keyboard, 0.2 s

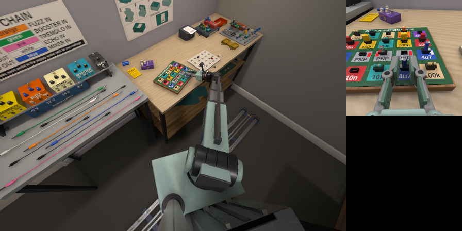R 121 732 802, -81 27 53, 55 0 84, 18. Base. Camera 791, 0 87 49, 100 0 0

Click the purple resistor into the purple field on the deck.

> z6
